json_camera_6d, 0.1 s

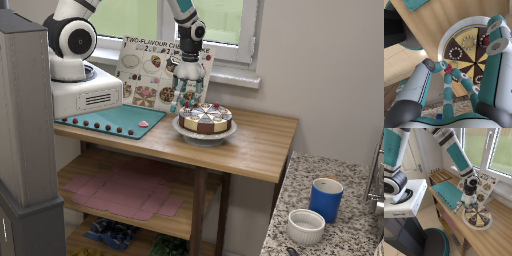R -15 -93 1597, -6 91 41, 99 12 -11, 15, tips 0 -15 147, 101 -33 138, 9 12 146, -9 13 146, -101 -33 138. Base. Camera 727, 6 -91 -41
{"arm": {"position": [-0.015, -0.093, 1.597], "rotation": [0.148, -0.398, 0.905, 0.987, 0.118, -0.109], "gripper": 0.015, "thumb": [0.000, -0.015, 0.147], "index": [0.101, -0.033, 0.138], "middle": [0.009, 0.012, 0.146], "ring": [-0.009, 0.013, 0.146], "little": [-0.101, -0.033, 0.138]}, "base": [0.000, 0.000, 0.000]}

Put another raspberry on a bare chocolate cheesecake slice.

{"arm": {"position": [0.036, -0.083, 1.586], "rotation": [0.147, -0.395, 0.907, 0.988, 0.110, -0.112], "gripper": 0.000, "thumb": [0.000, -0.011, 0.145], "index": [0.102, -0.033, 0.138], "middle": [0.008, 0.010, 0.145], "ring": [-0.008, 0.011, 0.145], "little": [-0.101, -0.033, 0.138]}, "base": [0.000, 0.000, 0.000]}
